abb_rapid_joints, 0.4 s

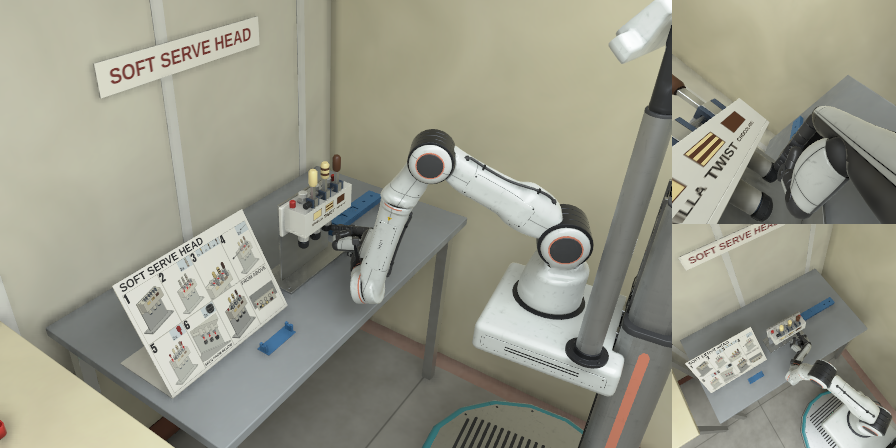R joints -17 56 111 102 -98 105, 696 -65 126, 96 -27 -9, -27 -96 0, 0, tips 30 63 114, 25 66 176, 9 62 106, -14 57 94, -31 55 85. Torso joints 528. Base. Camera -67 1296 1128, 41 -74 -53, -87 -50 1
MoveAbsJ [-17.4,56.2,111.1,101.8,-98.4,104.7], vmax, fine, tool0;
g_MoveTo 0.0;
Set_thumb [29.9,62.6,113.9];
Set_index [24.7,66.2,176.2];
Set_middle [8.9,61.8,105.7];
Set_ring [-14.0,57.1,94.1];
Set_little [-31.2,55.1,85.2];
Set_torso [528.4];
Set_base [0.0,0.0,0.0];

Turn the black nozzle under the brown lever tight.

MoveAbsJ [-16.0,56.6,109.3,99.9,-97.4,103.2], vmax, fine, tool0;
Set_thumb [30.2,63.2,113.8];
Set_index [24.3,67.4,177.0];
Set_middle [8.8,61.4,105.2];
Set_ring [-14.3,57.5,93.7];
Set_little [-31.8,55.0,85.8];
Set_base [-0.4,-0.1,0.0];
